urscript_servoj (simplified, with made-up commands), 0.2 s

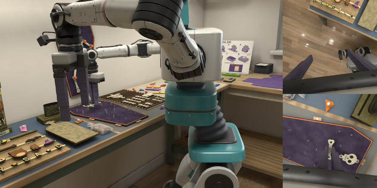R joints 83 40 -84 77 85 -90 -32, 547 -263 55, -1 0 -100, 93 -37 -1, 10. L joints -13 117 27 114 118 -90 34, 360 362 237, 0 0 -100, 0 -100 0, 128. Torso joints 323. Base. Camera 31 1057 478, 19 -95 -27, -98 -18 -4
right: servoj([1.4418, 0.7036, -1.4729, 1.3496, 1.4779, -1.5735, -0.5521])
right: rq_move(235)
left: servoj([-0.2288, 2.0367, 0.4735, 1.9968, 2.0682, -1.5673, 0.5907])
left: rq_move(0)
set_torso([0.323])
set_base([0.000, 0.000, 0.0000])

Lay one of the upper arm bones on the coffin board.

right: servoj([1.4438, 0.5613, -1.4757, 1.1354, 1.4632, -1.5526, -0.8400])
right: rq_move(243)
left: servoj([-0.2282, 2.0357, 0.4735, 1.9963, 2.0693, -1.5682, 0.5901])
set_base([0.000, 0.000, -0.0003])
